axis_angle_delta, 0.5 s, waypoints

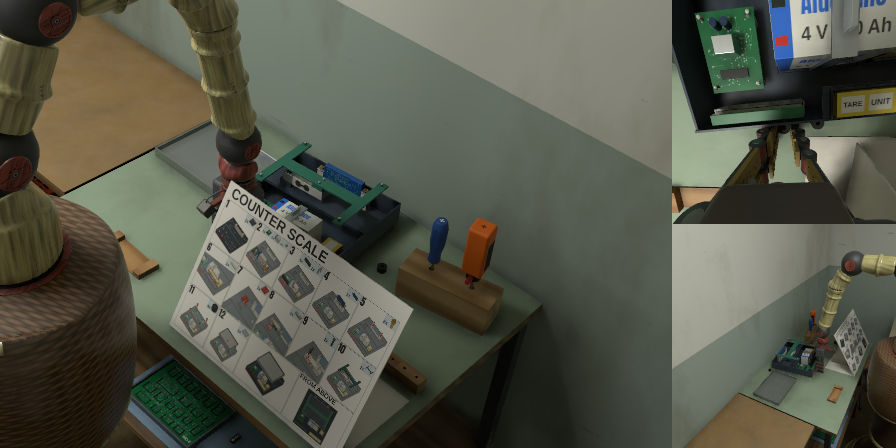R 448 -190 23, 0 0 -100, -33 -94 0, 19. Base. Camera -845 -790 1367, 72 22 -66, 36 -93 8

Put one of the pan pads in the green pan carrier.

position: 0.0 -0.1 1.7; rotation: 0.52 -0.60 0.61 0.3; gripper: 1.0
base: 0.1 0.1 0.0
